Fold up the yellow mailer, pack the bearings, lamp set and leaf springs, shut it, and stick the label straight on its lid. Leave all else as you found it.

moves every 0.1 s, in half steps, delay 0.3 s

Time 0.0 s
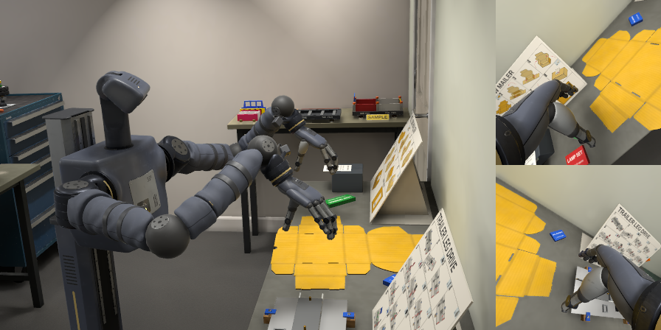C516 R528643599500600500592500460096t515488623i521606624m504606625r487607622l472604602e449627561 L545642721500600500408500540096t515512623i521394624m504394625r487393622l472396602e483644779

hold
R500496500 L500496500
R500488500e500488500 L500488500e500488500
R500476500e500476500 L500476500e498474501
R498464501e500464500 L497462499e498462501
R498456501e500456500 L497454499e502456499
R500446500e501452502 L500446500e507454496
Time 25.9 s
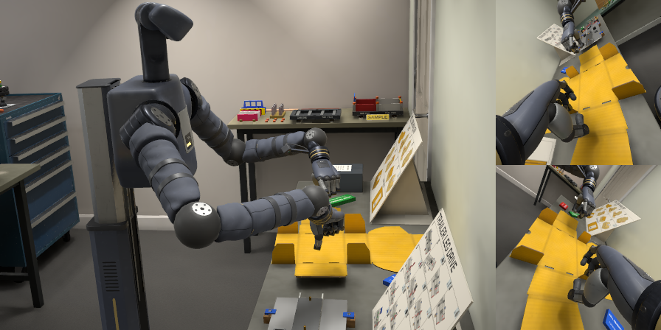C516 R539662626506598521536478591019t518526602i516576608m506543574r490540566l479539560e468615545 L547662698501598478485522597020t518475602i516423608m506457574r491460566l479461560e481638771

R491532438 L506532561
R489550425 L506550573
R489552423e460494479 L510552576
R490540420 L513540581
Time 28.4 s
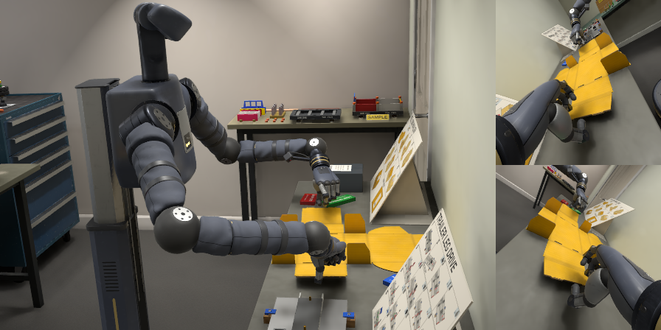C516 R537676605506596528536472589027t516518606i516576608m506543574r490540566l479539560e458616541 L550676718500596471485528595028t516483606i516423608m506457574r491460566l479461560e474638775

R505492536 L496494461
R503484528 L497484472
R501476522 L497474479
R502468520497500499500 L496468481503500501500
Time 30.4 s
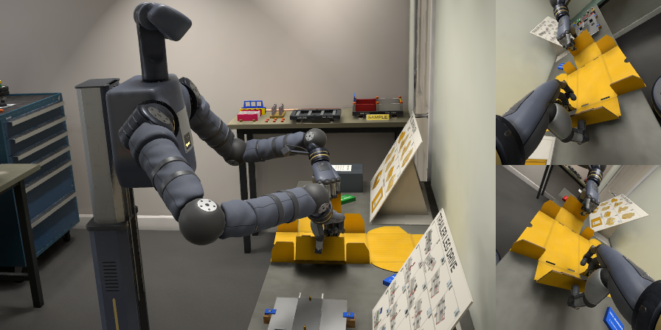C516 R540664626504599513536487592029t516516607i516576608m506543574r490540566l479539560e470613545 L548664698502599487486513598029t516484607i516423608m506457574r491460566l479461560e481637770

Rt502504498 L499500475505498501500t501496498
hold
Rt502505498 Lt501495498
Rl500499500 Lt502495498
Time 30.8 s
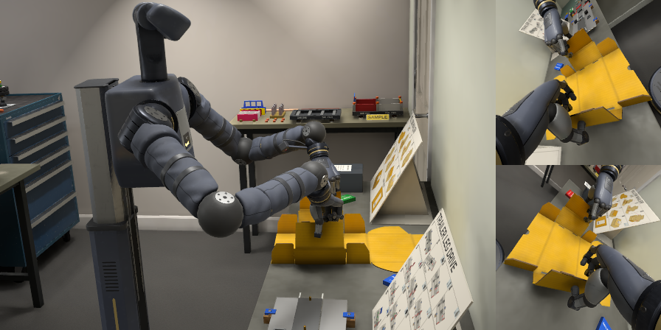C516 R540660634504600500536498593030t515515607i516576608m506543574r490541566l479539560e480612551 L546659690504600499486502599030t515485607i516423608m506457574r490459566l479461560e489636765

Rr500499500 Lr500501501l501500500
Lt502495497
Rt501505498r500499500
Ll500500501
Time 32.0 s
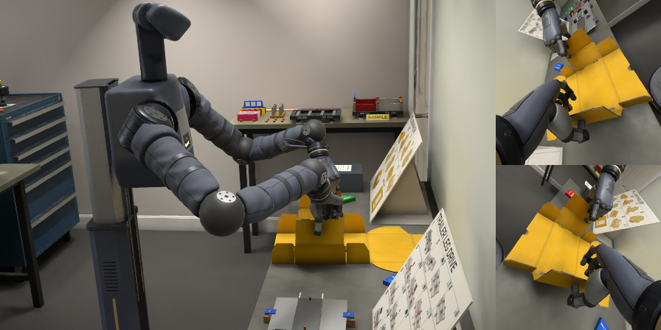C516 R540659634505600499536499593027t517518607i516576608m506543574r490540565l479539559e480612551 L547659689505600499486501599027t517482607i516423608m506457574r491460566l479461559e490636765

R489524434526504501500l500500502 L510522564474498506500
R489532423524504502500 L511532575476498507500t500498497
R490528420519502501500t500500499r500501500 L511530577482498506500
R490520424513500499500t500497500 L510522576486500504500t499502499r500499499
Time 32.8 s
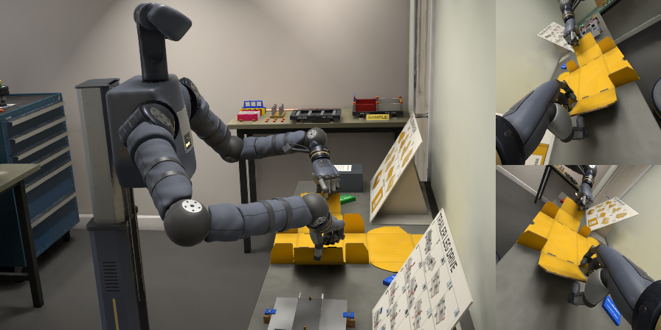C516 R538665613506598521536479591024t517521605i516576608m506543574r490540566l479539561e463612541 L549665710501598478486522597023t517478605i516423608m506457574r490460566l479462561e478636775

R499472494 L500472504
hold
R500498500 L500498500
hold
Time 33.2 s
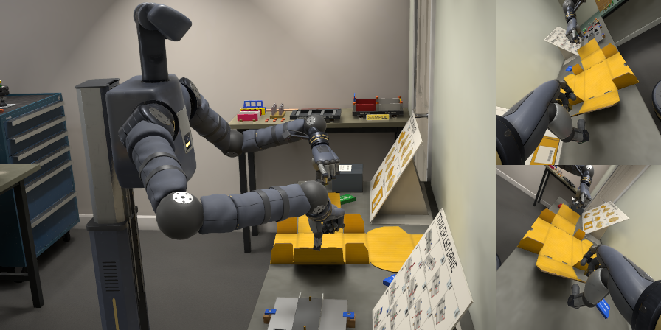C516 R537654609506597521536478590027t516517607i516576608m506543574r490540566l479539560e460607538 L550654714501597478485522596028t516483607i516423608m506457574r490460566l479462560e479632778

hold
Lt500501501i500499502m500500501
Lt501505509i500492511m500499513r500501505l500500501
Lt501515516i502481516m498484536r499497528l502503514
Lt500524515i504477513m498453547r496471552l499488540
Lt498524507i505481505m498441536r496440549l493454546
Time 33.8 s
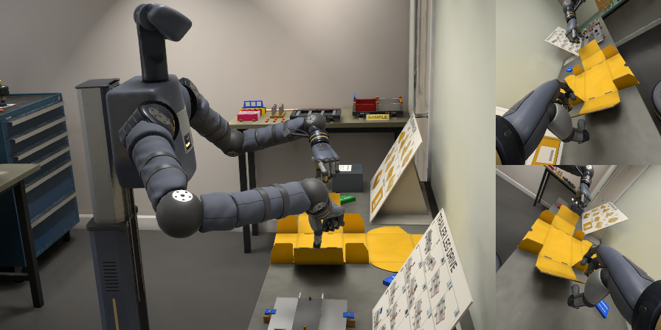C516 R537654609505598521536478590027t516517607i516576608m506543574r490540566l479539560e460606538 L549654714501597478485522596028t516483607i516423608m506457575r490460566l479462560e479631779

Lt500515501m500453515r495443528l491433527
Lt499506499m500477501r501460505l492446504
Lt499502500i501499500m500492499r502482498l499477495
Ll501492496
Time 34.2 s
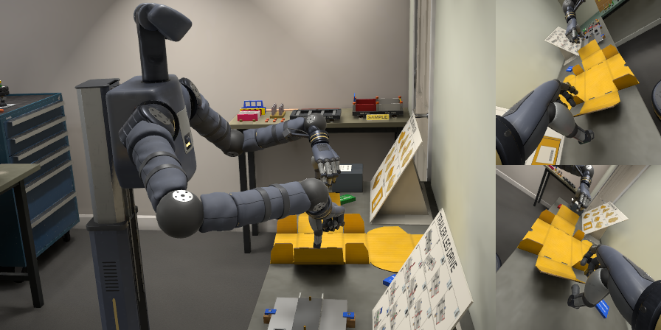C516 R537654609505598521536478590027t516517607i516576608m506543574r490540566l479539560e460606538 L549654714501597478485522596083t516505624i519398625m504418624r487435617l478451599e479631779

Rt501499501i500501502m500500501
Rt502495508i500507510m500501511r500499505l500500501
Rt502486515i501518516m499512532r499501525l501498514
Rt499477515i503523514m498541547r497527550l499510538
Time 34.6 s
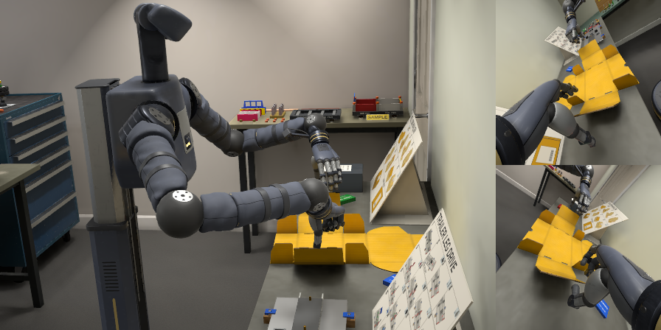C516 R537654609505598521536478590027t516517607i516576608m506543574r490540566l479539560e460606538 L550654714501597478485522596096t515512623i521394624m504394625r488394622l472398604e479631779

Rt499477509i504518507m498554539r497556550l494542546
Ri502508501m499545518r499558530l492564528
Rt499494500i503505499m500528503r500539507
Rt499497499i502503499m500514499r500518498l499525496
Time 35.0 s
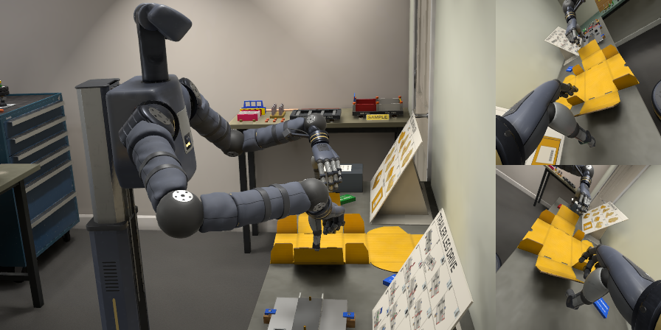C516 R537654609505598521536478590056t518504621i517595624m505554607r489541593l480536576e460606538 L549654714501597478485522596096t515512623i521394624m504394625r488393622l472396602e479631779

Rr500510498l500508497
Rm500503500l500504498
Rl500504498
Rl500503498
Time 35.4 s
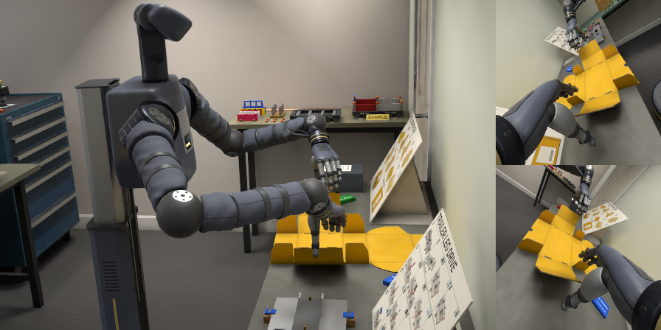C516 R537654609505598521536478590096t516489623i521605624m504604626r488600623l472599605e460606538 L549654714501597478485522596096t515512623i521394624m504394625r488393622l472396602e479631779

hold
hold
R504500502t499514502i500487502m500491500r500492500l500495503 L496500498501500497500t500492501i500508501m500509500r500509500l500506503
R507500508499498503500t499517502i500484502m500488500r500488500l500489505 L491498493500502493500t500489501i500512501m500513500r500512500l500509505
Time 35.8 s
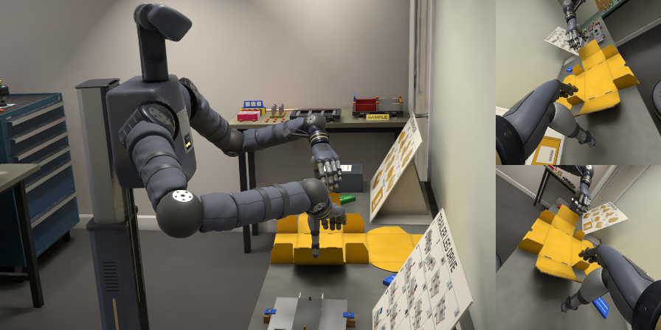C516 R537654609505598521536478590096t516488623i521606624m504607625r488606622l472604602e460606538 L549654714501597478485522596096t515512623i521394624m504394625r488393622l472396602e479631779

R513500514500494507500t500515501i500486501m500489500r500488500l500489505 L482498490501504486500t500486501i500513501m500513500r500511500
R520498518499492510500t500510500i500490500m500488500r500489500l500490503 L475498485502506480500t500487500i500512500m500512500r500511500l500506503
R527498526499490514500t500510500i500491500m500488500r500488500l500489501 L467496480504510472500t500488500i500512500m500512500r500511500l501509503
R534498531498488517500t500513500i500490500m500488500r500488500l500489500 L461496477506512466500t500488500i500511500m500512500r500511500l500510502
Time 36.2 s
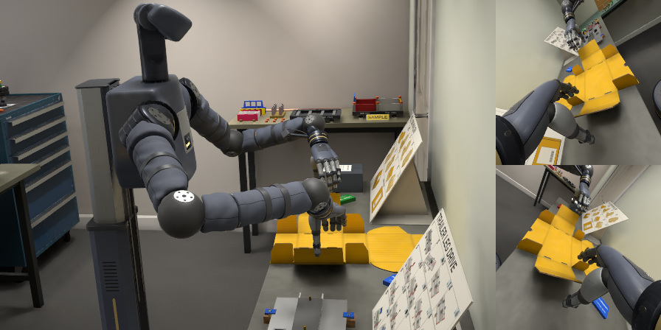C516 R538654610505598521536478591084t515498625i521595626m504599625r488599622l472597606e461606538 L549654713503598478487522597089t515505624i521402626m504401625r488401622l472400605e478632779

R539498535499484519500t500511500i500490500m500488500r500488500l500489500 L457498474505512465500t500487500i500511500m500512500r500511500l500511501
R541498538499484519500t500509500i500489500m500488500r500488500l500490500 L457498474504512463500t500489500i500512500m500512500r500512500l500513500
R542502540498486517500t500508500i500494500m500488500r500489500l500495500 L456500472504512463500t500491500i500511500m500511500r500512500l500512500
R543508537497486515500t500503500i500493500m500494500r500495500l500497500 L454504473504512463500t500493500i500506500m500505500r500505500l500506500e448510507
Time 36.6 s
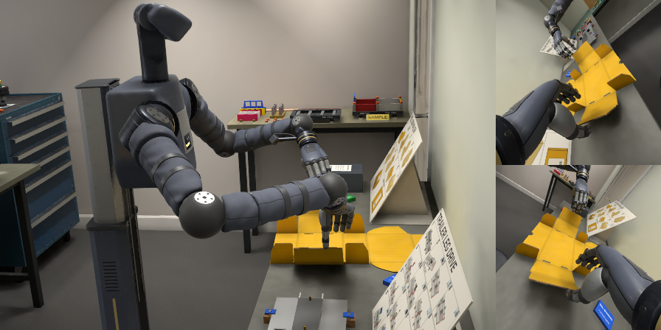C516 R543654615493598521531482593057t515512625i521582626m504585626r488585622l473582609e473609545 L543653709521596481497520598058t515490624i521417626m504417625r488414622l473412609e471632782

R543514533497488515500t500504500m500496500r500496500l500499500 L454510473506510462500t500498500i500503500m500503500r500505500l500505500
R542520531498490513500t500503499i500495499 L454514473506510462500t500497500
R541524530499492510500t501509498i500495498m500496499 L452520473505512465500t500497499i500503499m500502500
R539528526500494507500t500501500i500500499m500499500 L450526474505512465500t500498500i500501500m500501500
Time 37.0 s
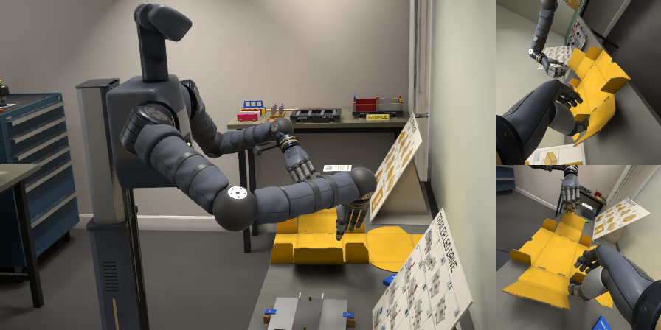C516 R552654623478596518522487597035t515522625i521572626m504571626r488572622l472573609e489611558 L534653703545587481511516598034t515478624i521430626m504430625r488427622l472426609e461634785

R531530521499496505500i500502500 L450532474504512463500
R522530515498496504500i500503501 L451536476505512465500i500499500
R514526508 L457538479505510469500
R507522505500500500500 L469538483503508477500e451504492
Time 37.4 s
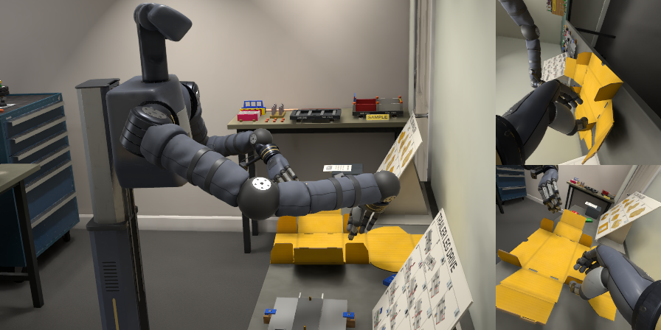C516 R560659630468594516517489598025t515528624i521566624m504568625r488570622l472572609e500612573 L525656697565573480522507597028t515475624i521432625m504431625r488430622l472428609e448635786

R504520502 L480534489501504486500e468502493
R503520501500500500500 L490528494502502492500e484502496
R502520499 L495526499e494502497
R500520500 L500524500e497500499
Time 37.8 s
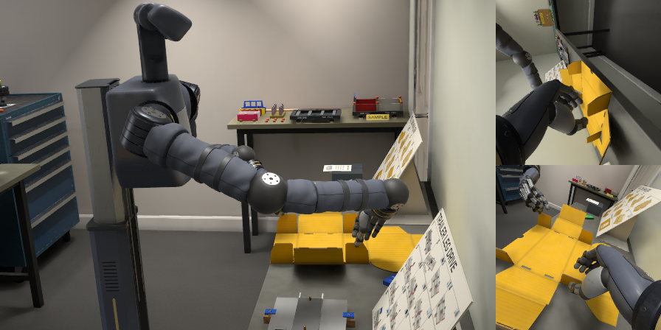C516 R563665632466593514515490598030t515525625i521570625m504569626r488570622l472572609e504612581 L517663693579557477530498595029t515475624i521431625m504431625r488430622l472428609e435636784

R500520500 L500524500
R500518500 L500524500
R500518500 L500524500
R500518500 L500524500
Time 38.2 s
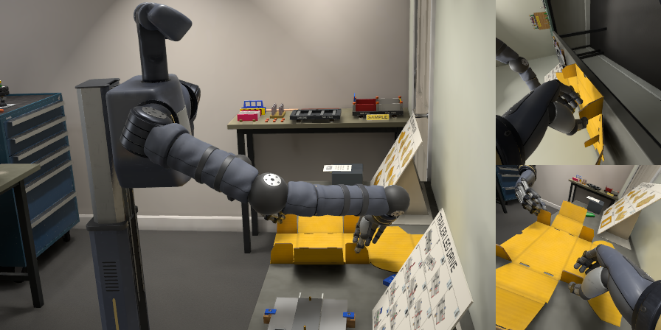C516 R563669632466593514515490598030t515525625i521570625m504569626r488570622l472572609e505613583 L515669692581554477530495595029t515475624i521431625m504431625r488430622l472428609e433636784

R500512500 L500514500
R500504500
hold
hold
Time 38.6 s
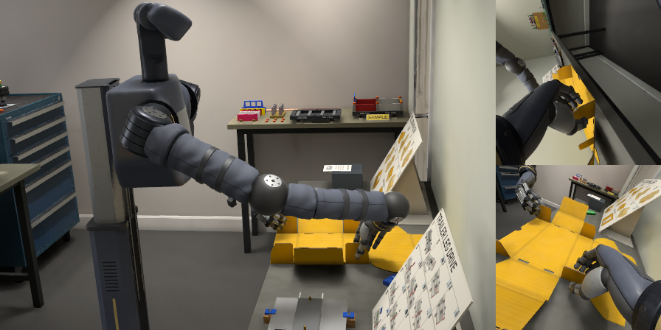C516 R563673632466593514515490598030t515525625i521570625m504569626r488570622l472572609e505615586 L516674692581554477530496595029t515475624i521431625m504431625r488430622l472428609e433637783

Rt500506500i500495500m500495500r500495500l500495500 Lt500495500i500504500m500505500r500506500l500505500
hold
Rt500506500i500495500m500494500r500495500l500495500 Lt500495500i500504500m500505500r500506500l500505500
Rt500505500i500495500m500494500r500495500l500495500 Lt500496500i500504500m500505500r500506500l500505500
Rt500505500i500495500m500494500r500495500l500495500 Lt500496500i500504500m500505500r500506500l500505500
Rt500505500i500495500m500494500r500495500l500494500 Lt500496500i500504500m500505500r500506500l500505500
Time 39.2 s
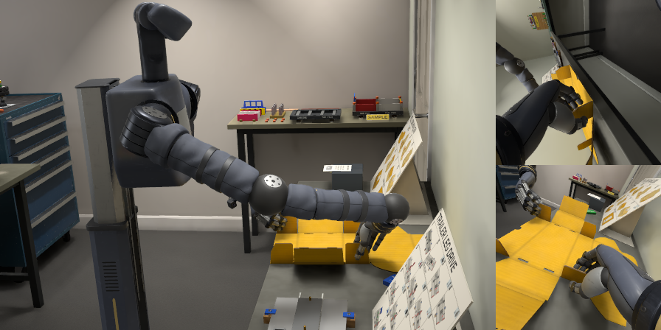C516 R563674632466593514515490598022t515528625i521566625m504566626r488566622l472569609e505615586 L515675692581555477530496595023t515472624i521434625m504435625r488434622l472432609e433637783

Rt500505500i500494500m500494500r500494500l500494500 Lt500496500i500504500m500505500r500506500l500505500
Rt500505500i500495500m500494500r500495500l500494500 Lt500495500i500504500m500505500r500506500l500505500
Rt500505500i500494500m500494500r500494500l500494500 Lt500495500i500504500m500505500r500506500l500505500
Rt500506500i500494500r500494500l501494500 Lt500495500i500505500m500505500l501505500
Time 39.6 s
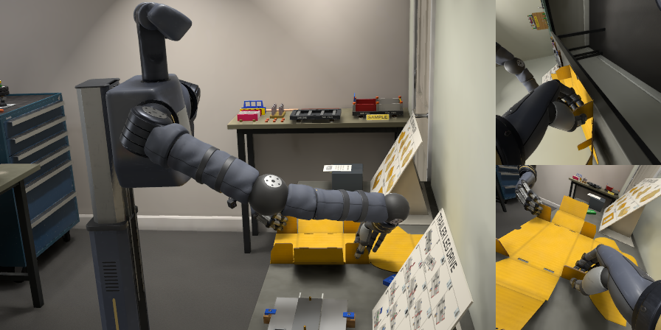C516 R563674632466593514515490598010t515534625i521560626m504559626r488560622l472563609e505615586 L515675692581555477530496595013t515467624i521438625m504440625r488441622l472438609e433637783

Rt500504498i500498499m500498498r500493500l501494500 Lt500495500i500505500m500505500l501505500
Rt501513495i499495497m500496497r500498499 Lt500495500i500505500
Rt502522490i499492495m500494496r500496498 Lt500497500i500501500m500501500r500502499l500504500
Rt503524490i499491496r501495498 Lt501489496i499504498m500502498r500503500l500503500
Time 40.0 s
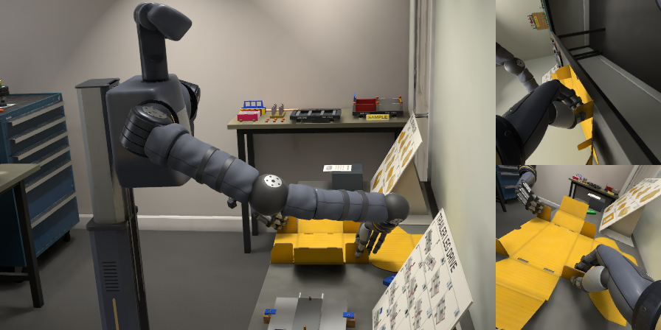C516 R563673632466593514515490598001t515538625i521554626m504553627r488554622l472555610e505615586 L515675692581555477530496595002t515462625i521443625m504446625r488448622l472444609e433637783

Ri499490496m501493497r501496498l500499500 Lt502481492i499508496m501505497
Rr501495498 Lt503476489i499512495m501507496
Rt502521491 Lt502478490i499513495r500504498
R501500502 Ll500501500
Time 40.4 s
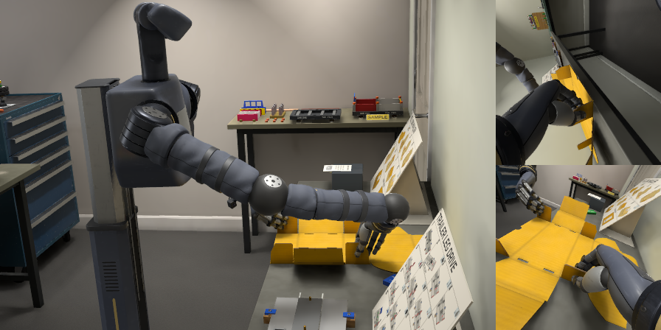C516 R563674632466593514515490598000t515540624i521553625m503553625r487553622l473551610e505615586 L515675692581554477530496595000t515461625i521445626m504448626r488450622l472449609e433637783

R499500503500500496500 L502500499500500504500
R497500502499500487500 L505496501501500518500
R491498501496502474500 L512490500505500532500e540514493
R484492500494502462500e448510412 L519484496507500544500e564520486
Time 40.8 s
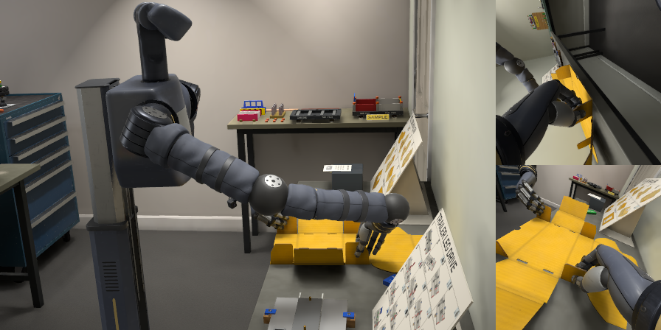C516 R563674632466593514515490598000t515540624i520553625m504553626r487553622l473550610e505615586 L515675692581555477530496595000t516459624i520445626m504448625r487452622l473450609e433637783

R476490503493500448500e437506405 L525480495507500556500e590522480
R470492504491500438500 L532480495509500571500e618518468
R466494509493500432500 L537482497511500577500e630514456
R464496510494500434500 L541484495509500574500
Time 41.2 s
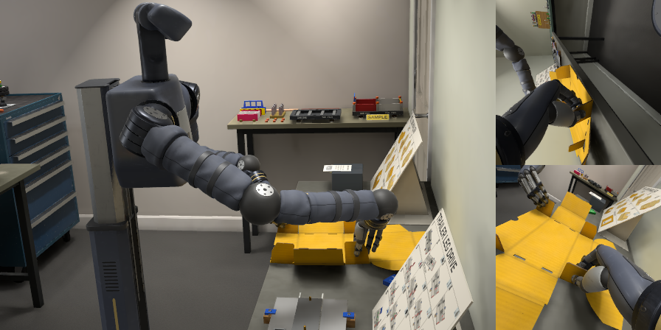C516 R562673633484598512514491599000t515541624i520554625m504553626r487553623l473550610e498617574 L517674692567571478531500595000t516459624i520445625m504449625r487453621l472450609e441639782

R464498510494498439500m500493496r501494497 L544490493509500571500t501477490m500504499r500501500
R467502510494498446500 L549496492509498571500
R471506510494498455500 L552504493509498571500
R475508508496498461500 L550512494509500571500
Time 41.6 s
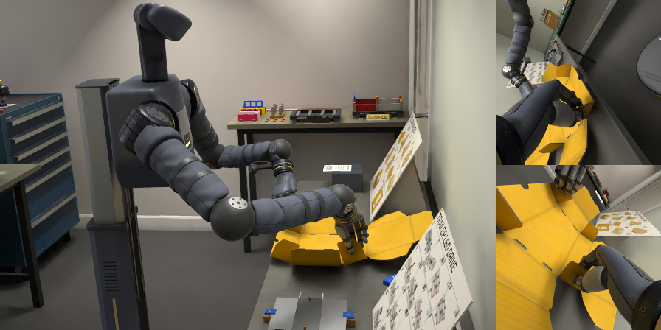C516 R558671633530595506510491599000t515541624i520554625m504553626r487553623l473550610e483618557 L522670691524596483529509595000t516460624i520446625m504450624r488453621l472450609e466642775

R479510508496498465500 L544518493510500564500
R481512507497500467500 L538522494509500555500
R481514507496500470500 L532524495508500546500
R479514508496500470500 L524526497506500538500
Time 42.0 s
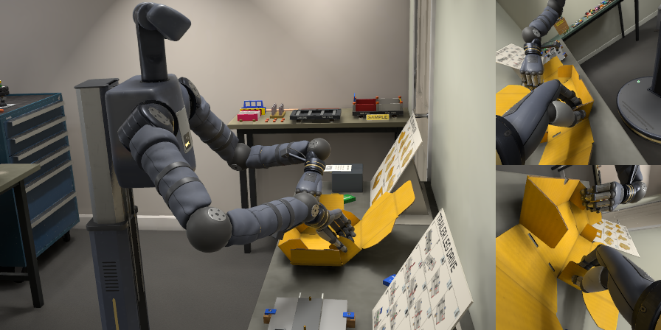C516 R553670634561579503506492600000t515541624i520554625m504553626r487553622l473550610e472621550 L530669691474596489522517596000t516459624i520446625m504449624r487453621l472450609e488640761

R481516507496500474500 L515522498503500521500t499478490i500513494r501503499
R481516507497500479500 L503516501501500497500
R478518506497500483500 L495512503500500479500
R480518505498500485500 L493510504497498476500
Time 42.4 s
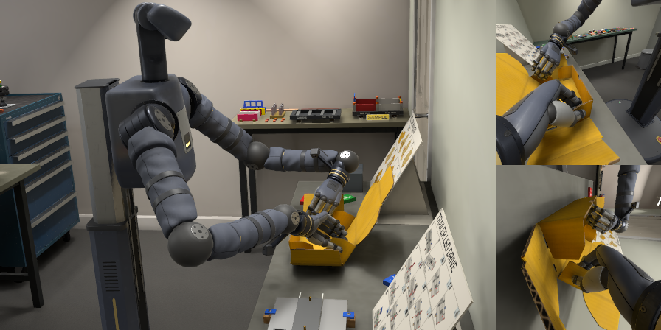C516 R549671634578562501504493600000t515541624i520554625m504553626r487553622l473550610e461629551 L536670690442581493516520597000t516459624i520445626m504449625r487452621l472450609e500636748

R484518505498500489500 L492510502497498479500
R489518504499500494500 L494512501499500482500
R493516504501502497500 L497512502499500487500t499488496i499507498m500503499r501502499
R495516503500502500500 Lt500499500i500501500m500501500r500501500
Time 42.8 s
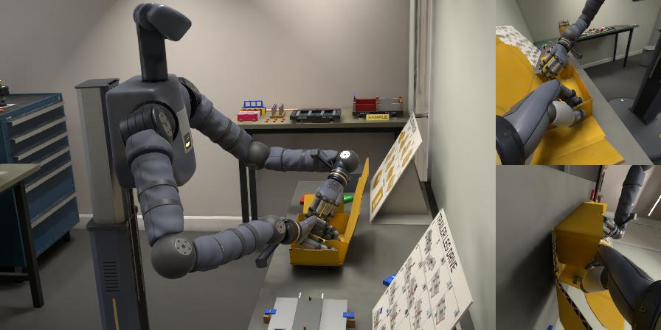C516 R546672635587550500503495600000t514540624i520554625m504553626r488552622l473550610e452635553 L537671689449586492517519597000t516458624i522445625m504448625r487452622l472450609e499636750

R495514503 Lt500501500i500499500m500499500r500499500l500498500
L498514501502500499500t500502500i500497500m500497500r500497500l500497500
Lt499504500i500496500m500496500r500497499l500496500
Lt499508500i500493500m500490500r500489500l500490500
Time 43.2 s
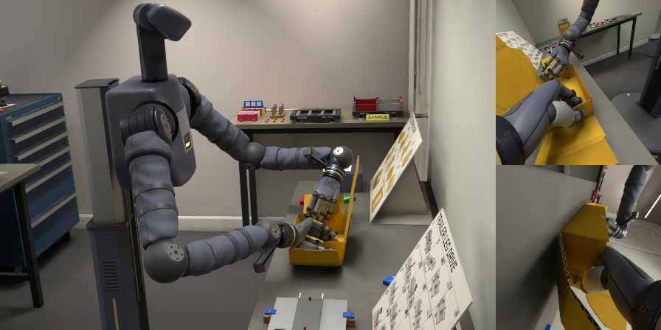C516 R545673635589546500503495600000t514540624i520554625m504552626r488552622l473550610e448638555 L537670689458590491519519596000t517459624i522444625m504448626r487451623l472450609e496637753

Lt498508500r501491500l500490500
Li499498500r500492499l500493500
Li499500500m500498500r500494499l500494500
Ll500496500
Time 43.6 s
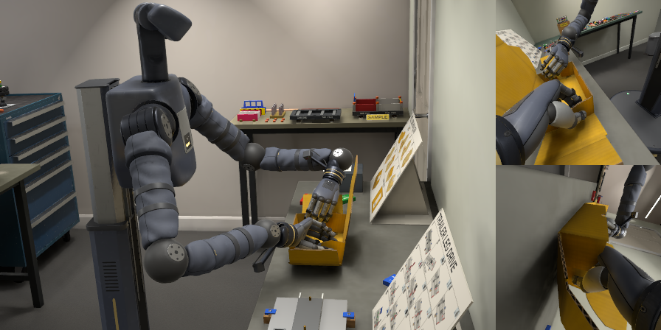C516 R544673635589546500503495600000t514540624i520554625m504552626r488552622l473550610e448638554 L536672690458590491519518597004t517462624i522441626m504444626r487448622l473447609e496638753

L500492500499500498500t500507500i500494500m500494500r500491500l500491500
L497478502498500489500t500515500i500485500m500486500r500489500l500487501
L494458506498498480500t500516500i500485500m500485500r500488500l500486500
L492436514494494471500r500489500l500489500
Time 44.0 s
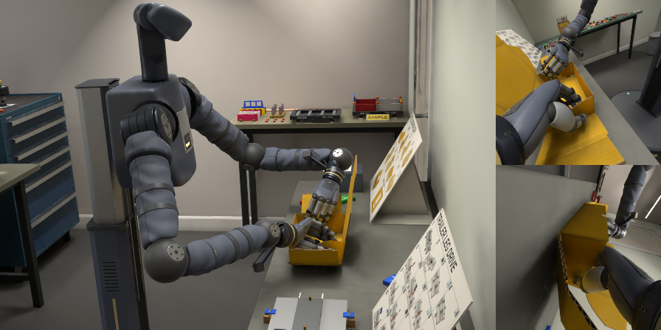C516 R544673635589546500503495600000t514540624i520554625m504552626r488552622l473550610e448638554 L536672690458590491519518597017t515469624i521437626m504437626r487437621l472436609e496638753

L494426538493482472500i500496500l500494499
Ri501490496r501496498 L505436576488464484500
L514452608485450497500
L521468622483442503500
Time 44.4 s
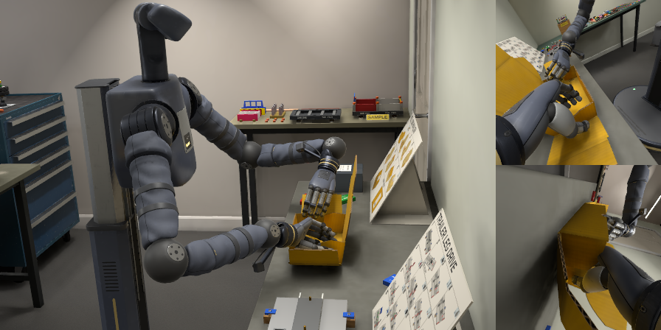C516 R544673635589546500503495600000t514540624i520554625m504552626r488552622l473550610e448638554 L536664691471595489519517597047t515484624i521422626m504422626r487424621l472421610e493637759

Rt503521491i499491496r500496498 L521490622482438506500
L516520618482436506500
L510546592485446506500
L506558545492468502500
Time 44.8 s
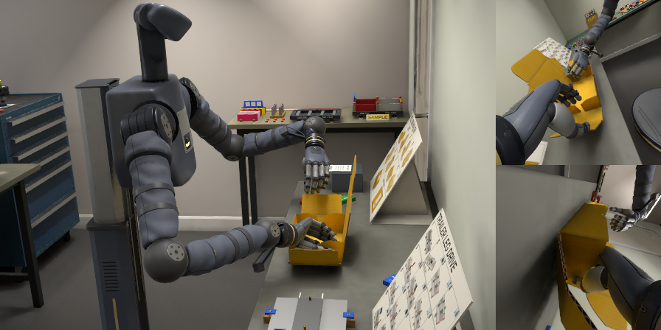C516 R544673635589546500503495600000t515540624i522554625m504552626r488552621l473550610e448638554 L538652710484595472488526596050t515486624i521421626m504421626r487420621l472418609e477634777

L502556508498488501500
L501544495500496500500
L500528496
hold
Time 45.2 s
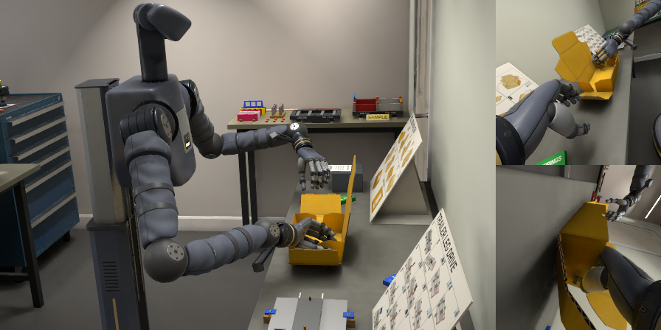C516 R544673636589546500503495600000t514540624i521554625m504552626r487552621l473550610e448638554 L541659729495591458454535581050t515486624i521421626m504421626r487420621l472418609e459635785

L500504500
hold
hold
L505504481501504502500
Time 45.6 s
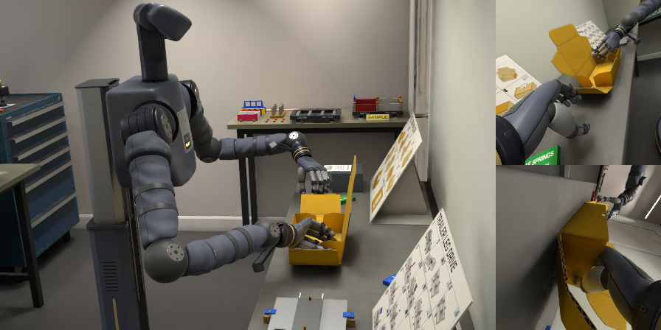C516 R544673635589546500503495600000t514540624i521554625m504553626r487553621l473550610e448638554 L541666728495591458452535580050t515486624i521421626m504421626r487420621l472418609e457637783

R499514498499500503500 L506504462501508502500
R499516498 L500486449
R499516498500502504500 L493464441
R497516499500502504500 L488456433
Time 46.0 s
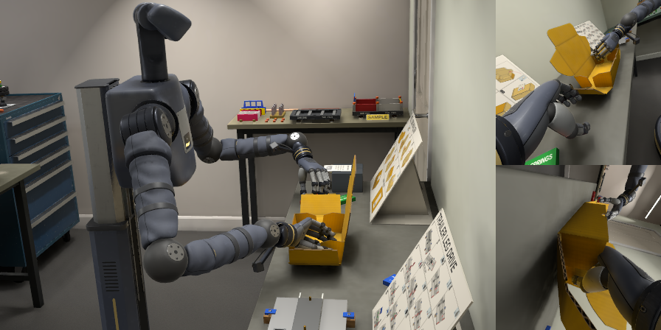C516 R544673635589547500502495600000t514540624i521554625m504553626r487552621l473550610e448638554 L541666725494591458453534582050t515486624i521421626m504421626r487420621l472418609e458637782

L489460425
R499516498500500504500 L490470420498506497500
L489482418497512495500
L491496422498516492500
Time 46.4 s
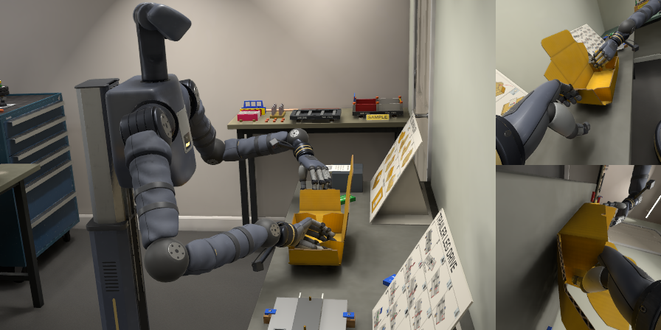C516 R544673636588548500502495600000t514540624i521554625m504552625r487552621l473550610e449637554 L540659712493591459455534582050t515486624i521421626m504421626r487420621l472418609e462638780

L494508427498520492500i500498499
Rt504521492m501493496r501497499 L499518438498524489500
L501524451496528486500t500502500i500495499m500498499r500498500l500498500
L507526468497534483500i500495500
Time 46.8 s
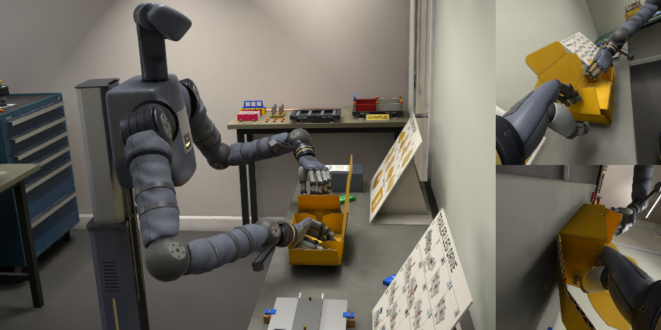C516 R544673636587549501502495600000t514540624i521554625m504552625r487552621l473550610e449637554 L538656695494591459464537586050t515486624i521422626m504421626r487420621l472418609e467641774

L509528481497540483500t500502500m500496500r500497500l500497500
L512528488499538482500i500499501m500495501
L510528489503534485500t500499500i500502501m500497501r500500501l501500500
L507526491515524489500t500499500r500501500l500501500
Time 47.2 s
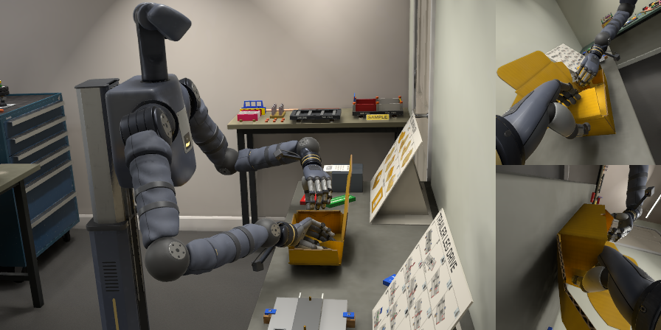C516 R544673636587548501502495600000t514540624i521554625m504553625r488552621l473550610e449637554 L538661686494591458489541591053t515487624i521417625m504421624r487419621l472417609e474644766

L505524493527514491500t500496500i500504500m500503500r500504500l500504500
Rt505521491m500492496 L502524496537506492500t500496500i500501500m500501500r500505500l500505500
L501522497537500492500t500492500i500503500m500502500
L502516499525498495500i500501500
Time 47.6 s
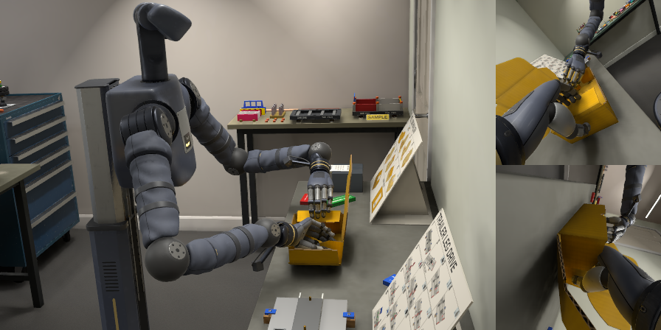C516 R544673636587548501502494600000t514540624i521554625m504553625r488552621l473550610e449637554 L540667684494594466513535593054t515487624i521418626m504417625r487418622l472416609e482643761

Lt500494499i500503500m500503500r500503500l500503500
Lt500504500i500501500r500499500l500499500
hold
hold
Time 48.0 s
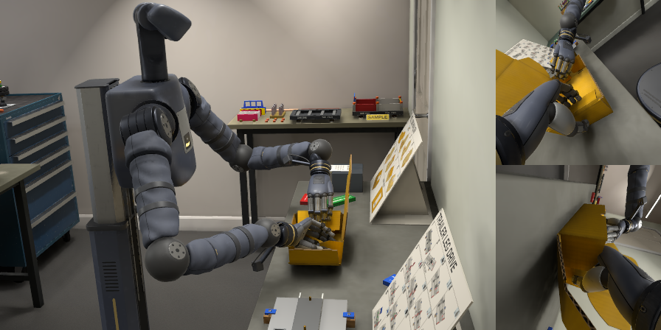C516 R544673635587549501502494600000t514540624i521554625m503552625r488553621l473550610e449637554 L540671685498599486515514598044t515480624i521422625m504420625r487423622l473421609e487641761

L500502500502500499500t500500501r500501500l500501500
Rt506530485i499485494m502490494r500496498 L500512500511500498500t500497500i500501500r500505500l500505500
Rt507534481i499483492m502488493r501495498 L499522503518500499500t500492499i500504500m500502500
Rt507535480i499482492 L499524503518500499500t500492499i500504500m500502500r500504500l500504500
